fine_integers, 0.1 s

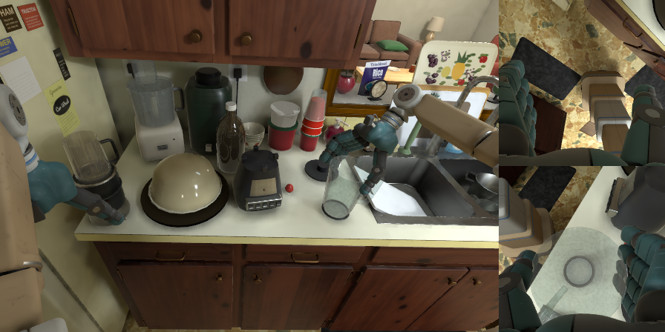R 491 -483 193, 11 62 -78, 99 -17 1, 124, tips 0 -83 181, 43 67 184, 14 67 184, -14 67 184, -43 67 184. L 653 241 255, 0 0 -100, 0 -100 0, 156, tips 0 97 180, 43 -93 183, 14 -93 183, -14 -93 183, -43 -93 183. Camera 200 164 699, 59 -51 -62, -62 -79 5
49078,-48264,19278,-20005,-16878,-7175,12395,0,-8294,18144,4273,6681,18365,1424,6676,18365,-1425,6692,18364,-4273,6675,18366,65287,24091,25498,-31389,-3,41,15640,0,9662,18023,4273,-9338,18343,1424,-9338,18343,-1424,-9338,18343,-4273,-9338,18343

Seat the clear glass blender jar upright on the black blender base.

49181,-48240,20493,-19982,-16893,-7196,10895,0,-5858,18654,4273,5327,18445,1424,5100,18361,-1424,5440,18452,-4273,5321,18445,65303,24089,25515,-31389,-5,38,15640,0,9663,18022,4273,-9339,18342,1424,-9339,18342,-1424,-9339,18342,-4273,-9339,18342
